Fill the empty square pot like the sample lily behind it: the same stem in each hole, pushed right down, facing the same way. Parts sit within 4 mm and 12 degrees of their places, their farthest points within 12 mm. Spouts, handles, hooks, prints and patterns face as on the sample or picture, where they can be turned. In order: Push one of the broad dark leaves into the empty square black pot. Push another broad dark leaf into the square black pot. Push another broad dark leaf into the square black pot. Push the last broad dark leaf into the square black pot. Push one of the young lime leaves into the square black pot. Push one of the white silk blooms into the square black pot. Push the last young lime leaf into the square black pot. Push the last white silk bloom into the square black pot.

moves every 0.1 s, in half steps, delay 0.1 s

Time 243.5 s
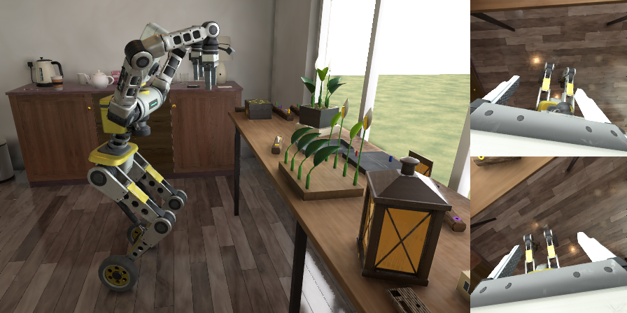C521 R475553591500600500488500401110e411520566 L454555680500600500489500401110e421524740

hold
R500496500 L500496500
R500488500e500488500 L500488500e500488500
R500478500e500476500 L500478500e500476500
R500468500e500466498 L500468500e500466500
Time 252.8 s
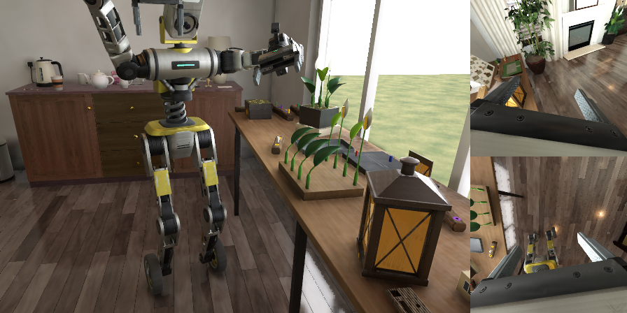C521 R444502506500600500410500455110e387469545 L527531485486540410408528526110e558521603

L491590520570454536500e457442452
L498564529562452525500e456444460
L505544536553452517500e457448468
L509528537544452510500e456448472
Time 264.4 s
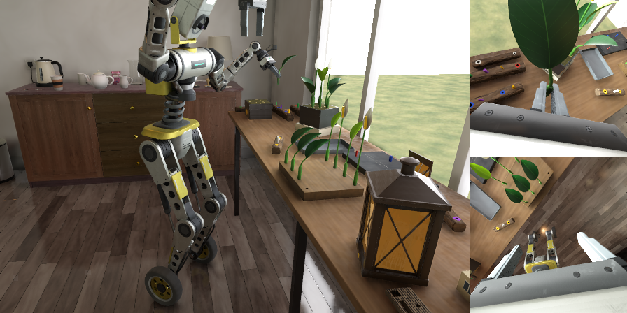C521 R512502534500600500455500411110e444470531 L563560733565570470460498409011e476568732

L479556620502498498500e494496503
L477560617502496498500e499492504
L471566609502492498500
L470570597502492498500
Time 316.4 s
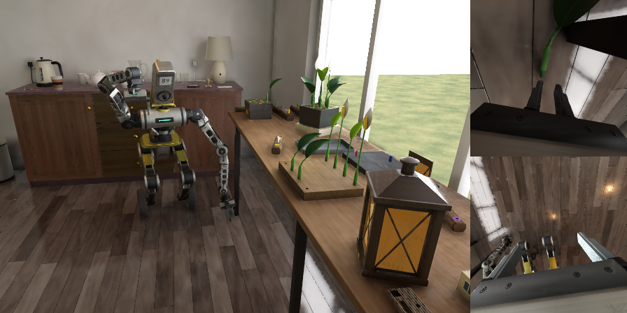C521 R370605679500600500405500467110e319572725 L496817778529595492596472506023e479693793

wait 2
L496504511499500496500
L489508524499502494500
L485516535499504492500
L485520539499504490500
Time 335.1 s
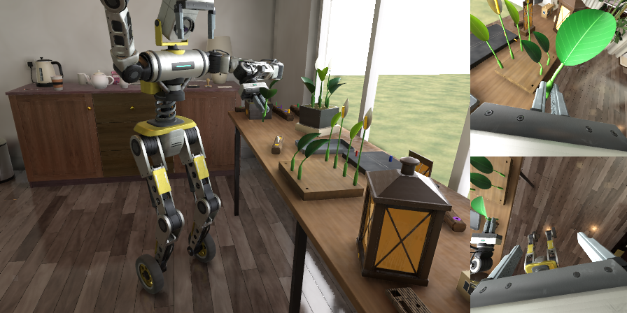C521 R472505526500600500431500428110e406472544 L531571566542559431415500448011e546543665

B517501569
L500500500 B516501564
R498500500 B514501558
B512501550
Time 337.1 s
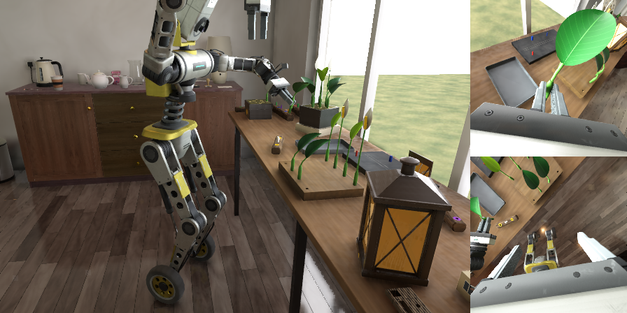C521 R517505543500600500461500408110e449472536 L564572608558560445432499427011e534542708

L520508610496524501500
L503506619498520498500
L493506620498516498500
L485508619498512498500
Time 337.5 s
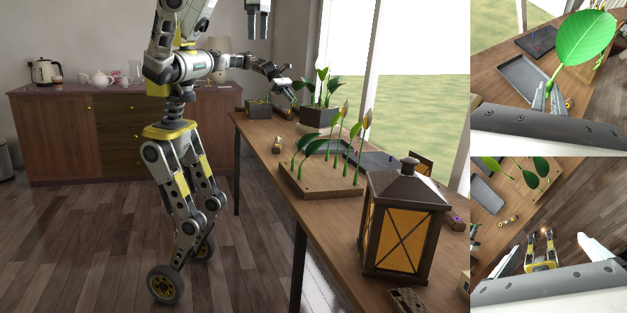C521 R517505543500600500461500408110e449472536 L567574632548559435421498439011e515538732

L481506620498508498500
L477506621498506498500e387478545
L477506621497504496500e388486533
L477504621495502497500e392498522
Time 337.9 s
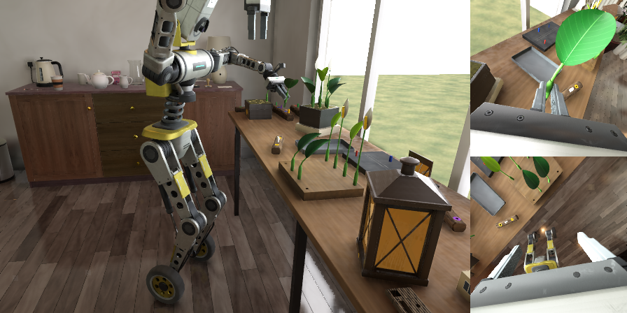C521 R517505543500600500461500408110e449472536 L563575658546557431418497443011e490532745

L475506621495502497500e399512513
L475506619495500497500e406522508
L475506619497498496500e417528498
L475506619497498496500
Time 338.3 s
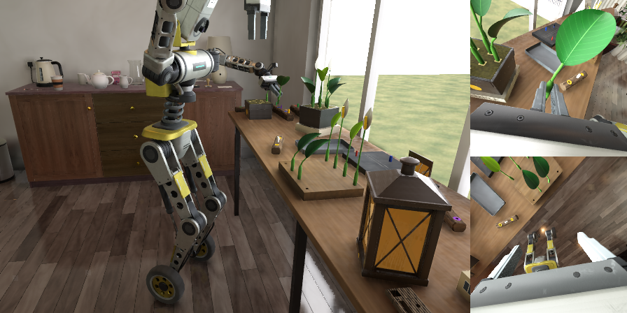C521 R517505543500600500461500408110e449472536 L558576684547553430418497443011e467534748

L477506619497496496500
L477508619497496496500
L475508619497494496500
L473508621497494496500
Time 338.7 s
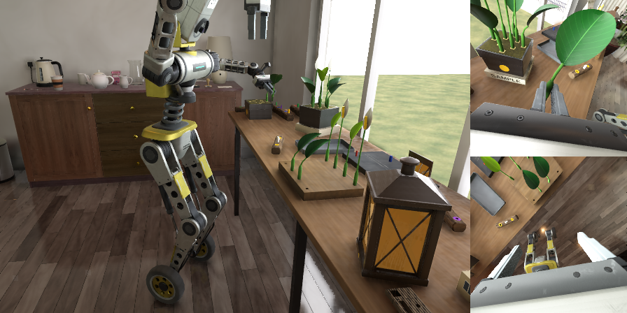C521 R517505543500600500461500408110e449473536 L553578710551550430420498441011e454540746

L473510621498492498500
L473512619498492498500
L473514617497490496500
L472518615497488496500e510530497
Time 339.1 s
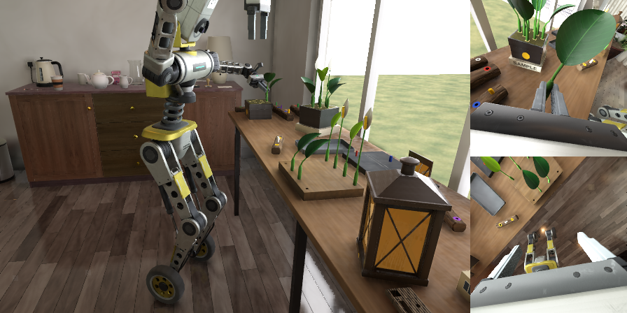C521 R517505543500600500461500408110e449473536 L547580736556547432423499436011e450544745

L473522605497488496500e518534497
L481532576498492498500
L489538546500494500500
L497530521e512524496
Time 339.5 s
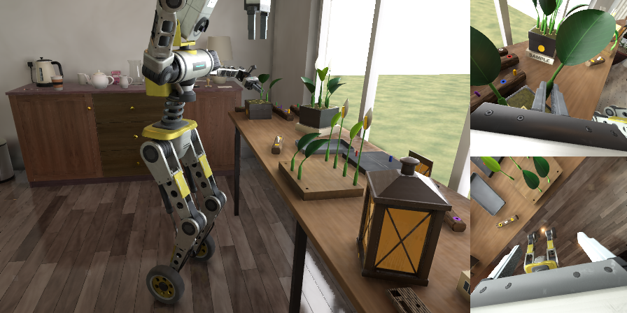C521 R517505543500600500461500408110e449472535 L541585756562544435428499431011e453550744

L501518506e505524495
L502508500
hold
L500500500
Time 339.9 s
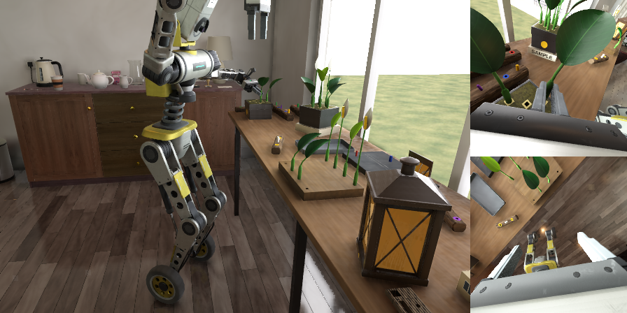C521 R517505543500600500461500408110e449472536 L541589757562545436428499430011e455554744

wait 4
L500502500
L502504500
L502508500
L502510500
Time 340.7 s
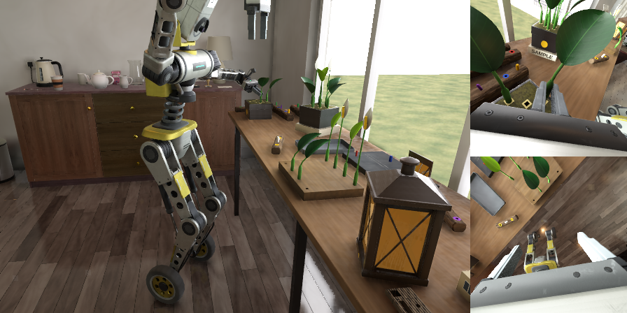C521 R517505543500600500461500408110e449472536 L542590757562545436428499430011e455554744

L500510500
L500510500
L500512500
L500514500
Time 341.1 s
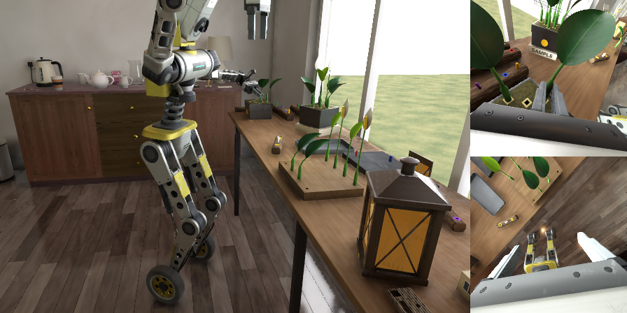C521 R517505543500600500461500408110e449472536 L541591757562545436428499430011e456555744

L500516500
L502516500
L502518498
L502518498
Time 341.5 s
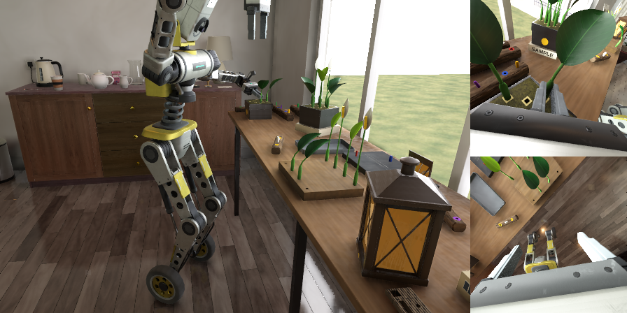C521 R517505543500600500461500408110e449472536 L541594757562544436428499430011e456556743

L500518500
L500518500
L502518498500500502500
L502518498503500504500
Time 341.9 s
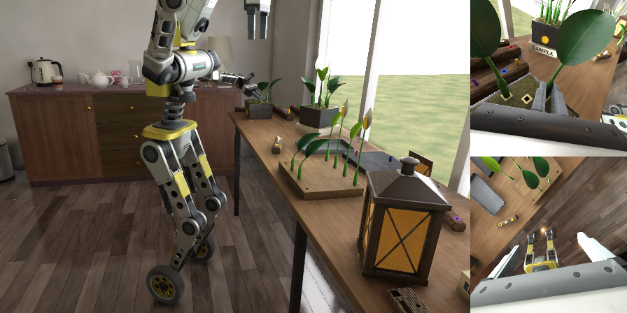C521 R517505543500600500461500408110e449472536 L541596757563544436428500430011e457557743

L500516500
hold
L502502500500500500500
hold
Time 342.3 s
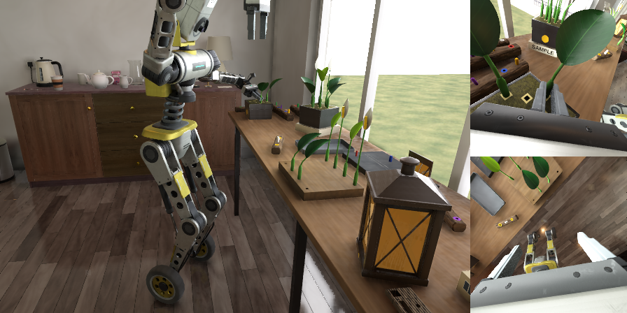C521 R517505543500600500461500408110e449472536 L541597757562545436428500430011e457557743

hold
hold
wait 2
L502500498498500500515
hold
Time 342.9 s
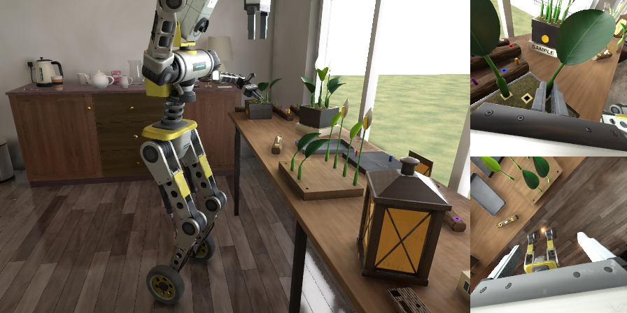C521 R517505543500600500461500408110e449472536 L541597757562545436428500430011e457557743

hold
L500498500
hold
hold
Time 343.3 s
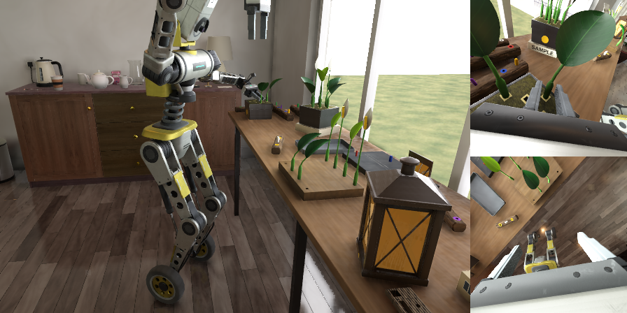C521 R517505543500600500461500408110e449472536 L542596757562544435428499430026e457558743

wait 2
L495490507
L488476512502502502500
L484464514502506502500
L482452513502510502500
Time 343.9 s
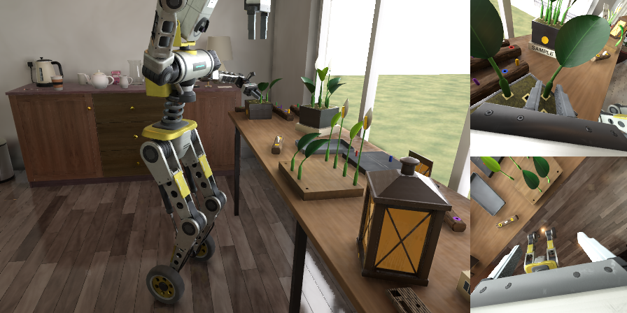C521 R517505543500600500461500408110e449472536 L540594759562545436428499430026e456556743

L479434509505512503500
L478416501507516505500
L483402480507522505500
L490398457507524505500
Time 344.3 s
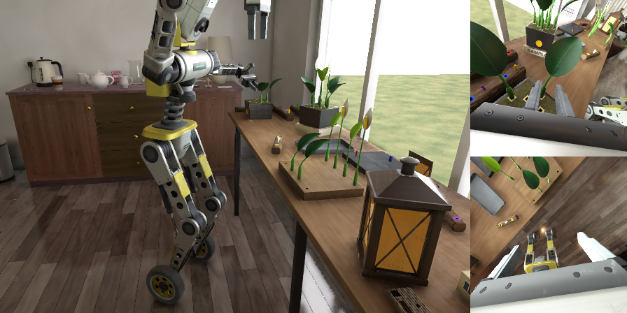C521 R517505543500600500461500408110e449472536 L536580760555549432422499437026e456549745

L500408427507526505500e493458505
L508426404507526505500
L516448389509524505500
L521466380508520503500
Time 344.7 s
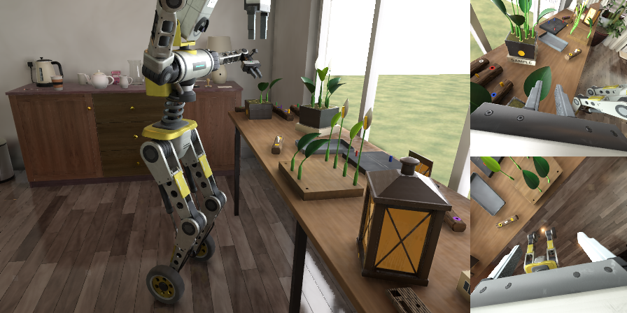C521 R517505543500600500461500408110e449472536 L535561746539555426412499453026e455540746

L524484375506516501500
L524498375504514501500
L524510375504512501500
L526518375504510501500
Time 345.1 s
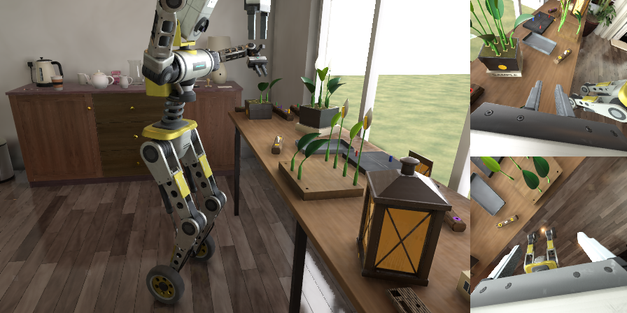C521 R517505543500600500461500408110e449472535 L540556720528560425406500465026e455539746

L527524377504508501500
L525528377504506501500
L525532377504504499500
L523536377502504500500
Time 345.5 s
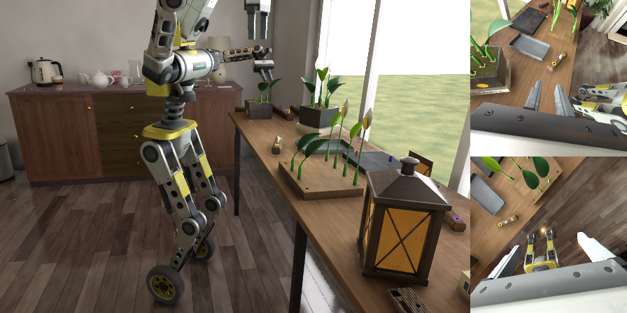C521 R517505543500600500461500408110e449472536 L545561693522564426404500471026e463537747

L523536377502502500500
L521538378504502499500
L517540378
L515542379502500500500
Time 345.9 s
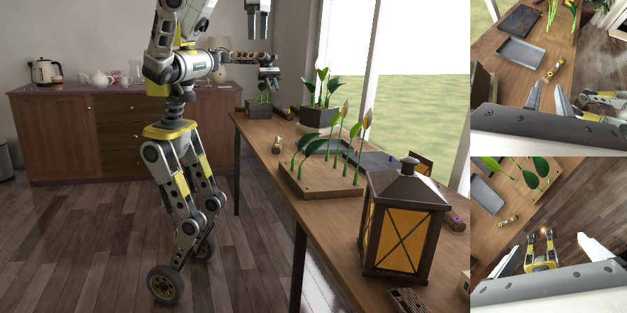C521 R517505543500600500461500408110e449472536 L549569667520566427404500473026e478534747

L513544379502500500500
L508544378502500500500
L505546378502500500500
L503546378502500500500
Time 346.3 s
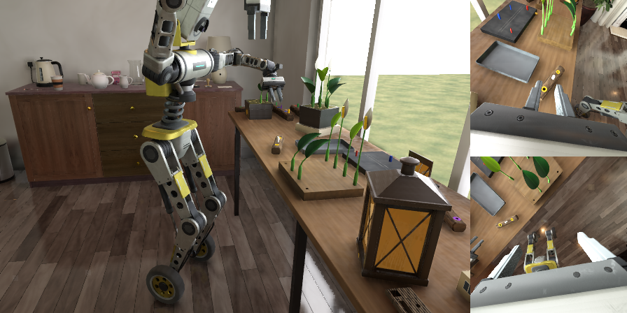C521 R517505543500600500461500408110e449472536 L551578641519567429403500474026e501534740

L499546379e605522418
L495548380502498500500e598524407
L493548380e588530396
L489550380
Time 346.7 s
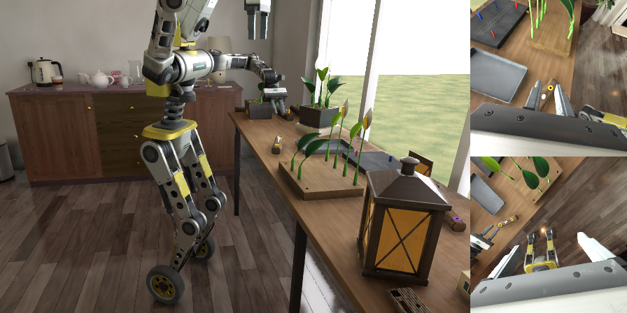C521 R517505543500600500461500408110e449472536 L550588615519568429403500475026e523539723

L489548380500496500500
L489548380500494500500
L491548380500494498500
L495546380500494498500e520548374
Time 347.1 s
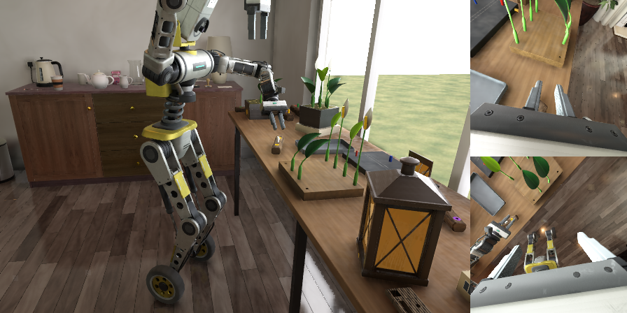C521 R517505543500600500461500408110e449472536 L547598589520569430404500472026e536549699

L499546379500492500500e510540371
L505544378500490500500
L511540379500490498500
L518534384500490498500
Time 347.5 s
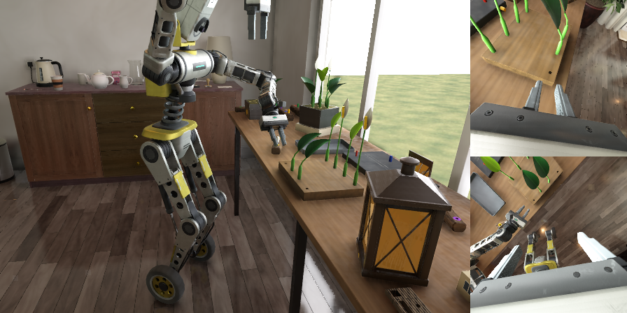C521 R517505543500600500461500408110e449472536 L546607563523568431405499467026e539559673

L519526406500492498500
L518516433500492498500
L516508459
L511504476
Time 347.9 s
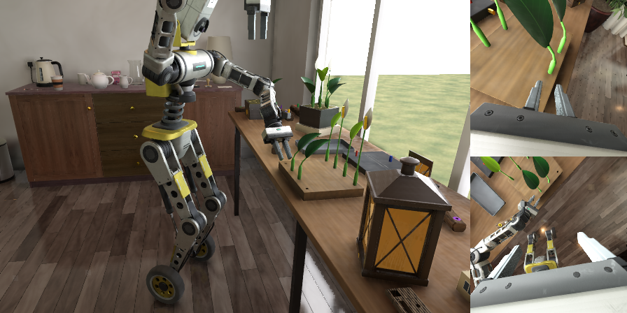C521 R517505543500600500461500408110e449472536 L549613543528568432408499462026e533563652

L507502491
hold
hold
hold
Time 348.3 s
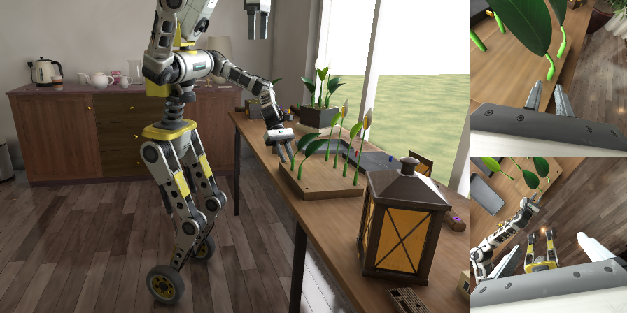C521 R517505543500600500461500408110e449472536 L550613540528568432408500461026e532563648

hold
L506502487500498500500
L510504474
L513504466500498500500
L515504465500496498500
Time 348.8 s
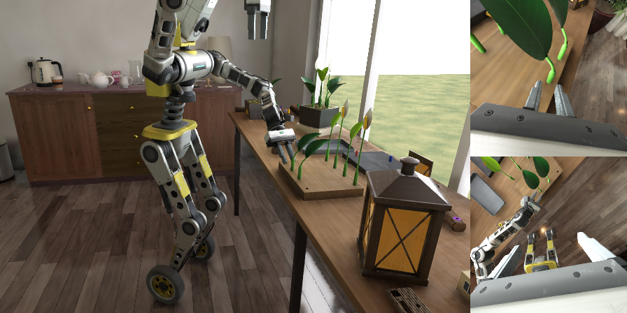C521 R517505543500600500461500408110e449472536 L551614537529568433408500460026e531563645

L512502472
L506502483
L503500492
L502500498
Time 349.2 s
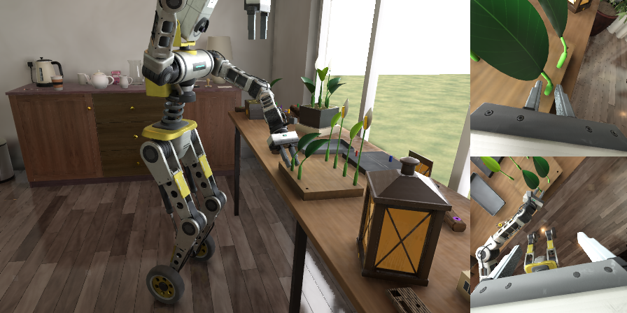C521 R517505543500600500461500408110e449472536 L554614532531568433409501459026e528563639

Le502494500
L500500500498500500474
L500500500
hold
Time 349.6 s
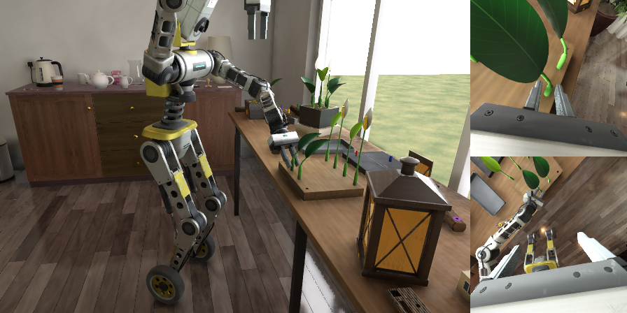C521 R517505543500600500461500408110e449472536 L554614531531567433409500459022e528562638

hold
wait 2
L502488500
L502474500
L500460502
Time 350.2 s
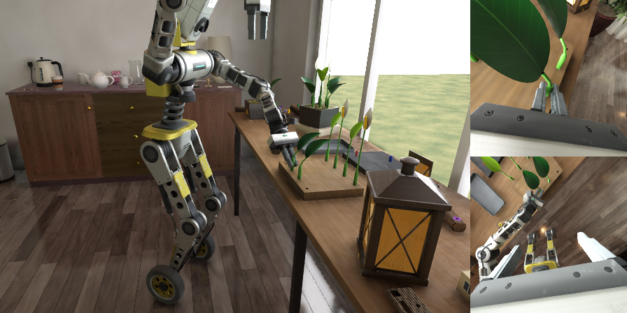C521 R517505543500600500461500408110e449472536 L554614531530567432409500459011e528562638

L501454506
L501454524502496500500
L499454549500494500500e531480548
L499460579500490500500e538484577
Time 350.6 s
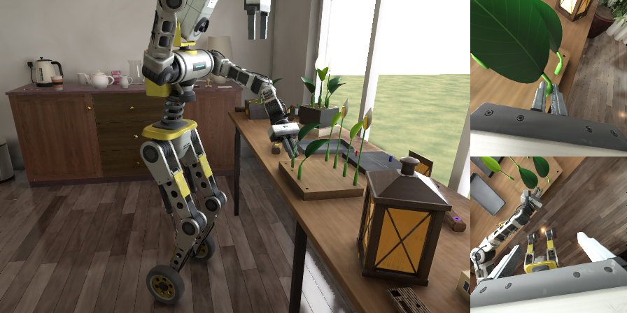C521 R517505543500600500461500408110e449472536 L554604533532567433409500458011e531558642

L499466603500488502500e534492598
L499470615500486502500e527494605
L499472619500484500500e520492606
L499474619500484500500e511490605
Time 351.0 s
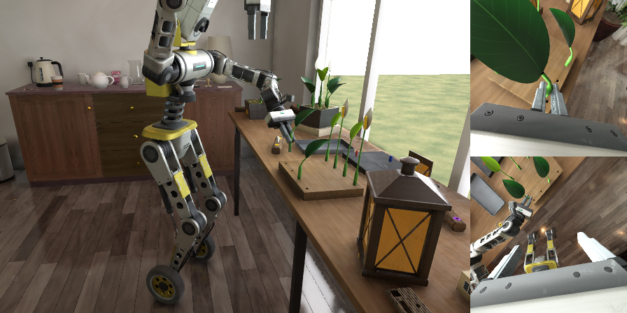C521 R517505543500600500461500408110e449472536 L554596554537567436413500450011e539556661

L499474617500486500500e503488605
L499474615502486500500e496486600
L497478607502486502500e490488596
L498482585500490502500e487488575
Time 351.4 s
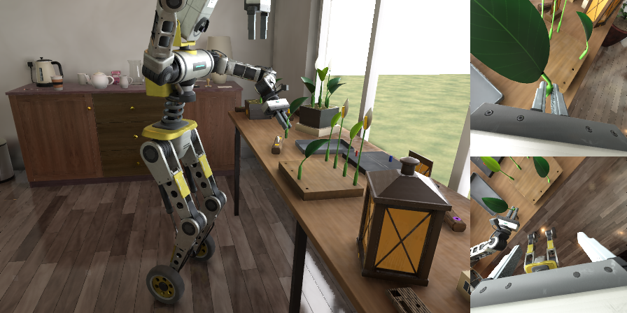C521 R517505543500600500461500408110e449472536 L554590579544567440419500441011e540553683

L499488561500492500500e488490556
L499494536e492492531
L501498520
hold
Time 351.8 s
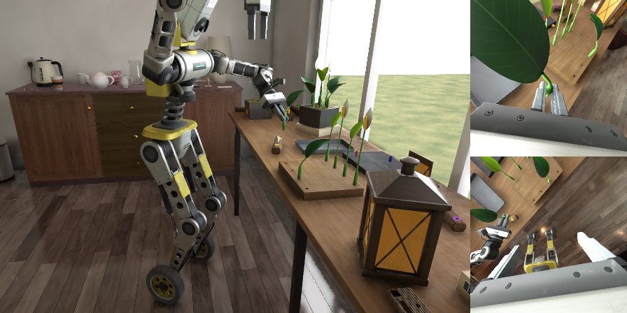C521 R517505543500600500461500408110e449472536 L553587593548567443423500436011e537551696

L500498502500498500500
hold
hold
L500502500 B500500501
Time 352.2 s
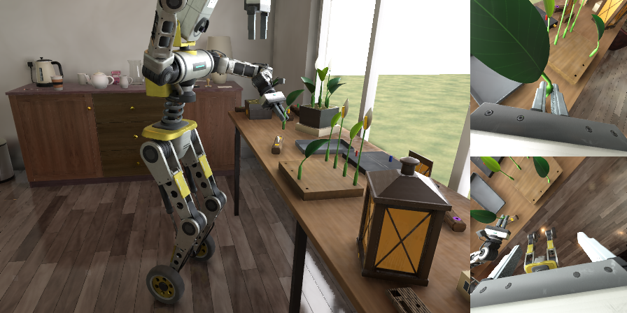C521 R517505543500600500461500408110e449472536 L554587594548567443424500435011e537551697

B500500511
B500500528
R502500502 L500500502 B500500546
R503500504 L501500504 B500500556
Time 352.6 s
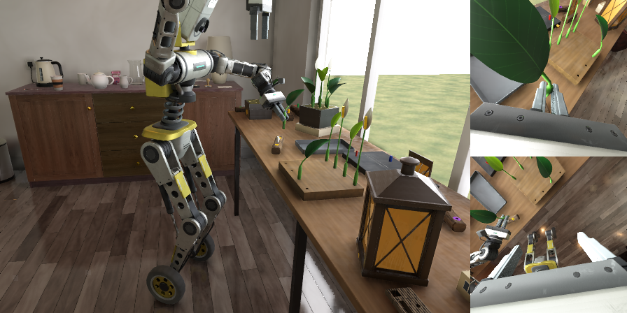C521 R520505546500600500465500406110e452472536 L555587598550567445426500433011e534551700

B500500555
B500500546
B500500529
hold
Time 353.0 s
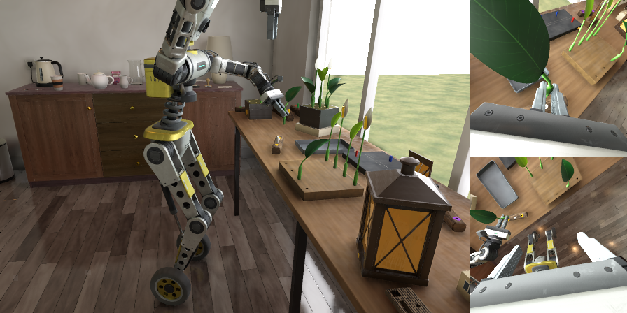C521 R532505561500600500480500402110e467472540 L558587618558567454438500422011e522551715

R497500496 L499500496
hold
hold
L502500502
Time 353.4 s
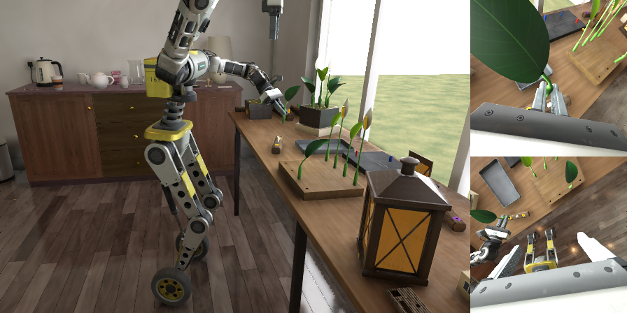C521 R533505562500600500482500402110e468472540 L558587619559567455439500421011e520551716

hold
hold
L504494514
L509484531500498500500
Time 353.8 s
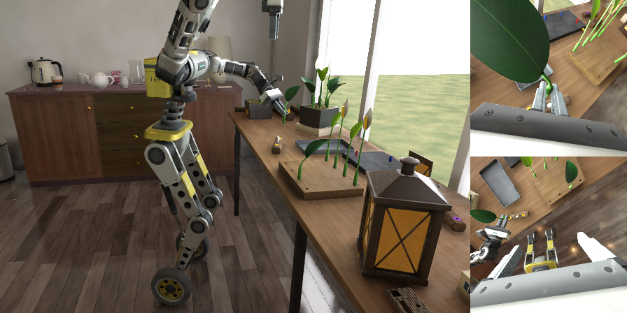C521 R533505562500600500482500402110e468472540 L558587620559567455439500421011e520551716

L517470560500494502500
L525460585500492502500
L527452605500490502500
L525450614500488502500
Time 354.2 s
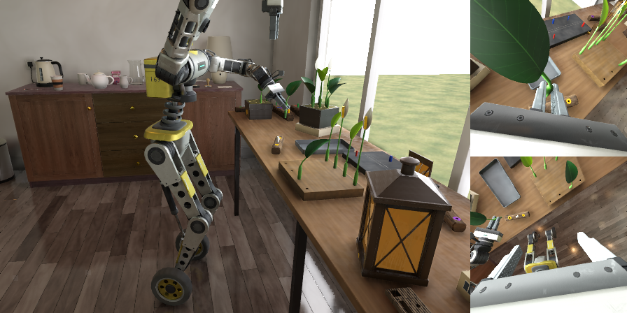C521 R533505562500600500482500402110e468472540 L561581632560568457442500419011e514546726

L519450618500486502500
L516452621500484500500
L512454624500484498500
L510458626500482498500
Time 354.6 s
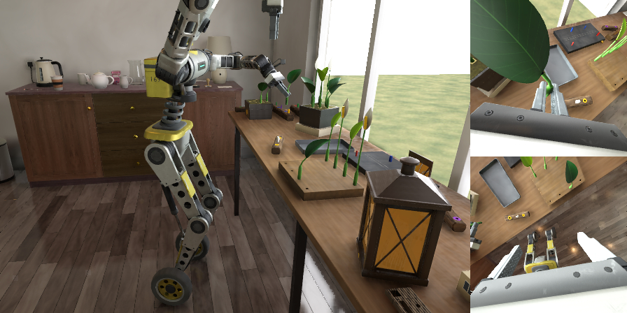C521 R533505562500600500482500402110e468472540 L566571657563568463450499413011e498539741

L506460626500480500500
L504464627502478500500
L503468629502476498500
L501472629500476498500
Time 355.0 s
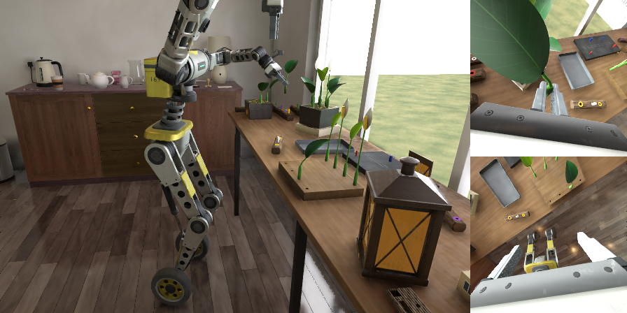C521 R533505562500600500482500402110e468472540 L567562684568568473463500407011e480534750

L497474632500476498500e427492515
L495476632500474498500e434496508
L491482631502474498500e440500505
L487488631502472498500
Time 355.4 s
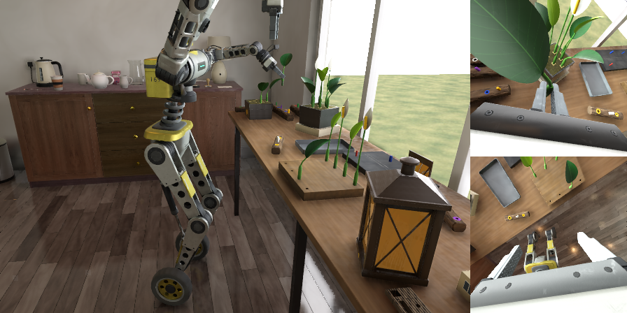C521 R533505562500600500482500402110e468473540 L567556712573566485481500402011e463532753

L481492632502472498500
L475500631500472500500
L466510628500472500500
L457522623500472500500e449500493
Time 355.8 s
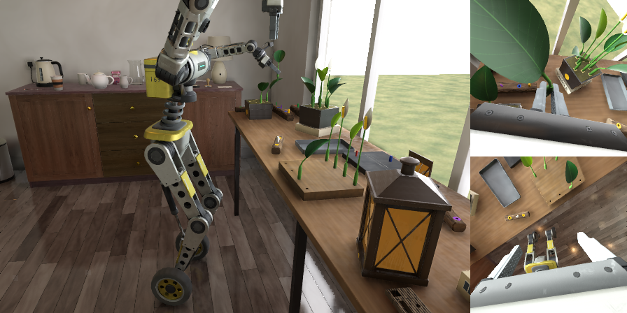C521 R533505562500600500482500402110e468473540 L563554741576566501501500400011e452531753

L450536616500472500500e446506492
L445550607500472500500
L439564596500472502500
L438576586500474502500
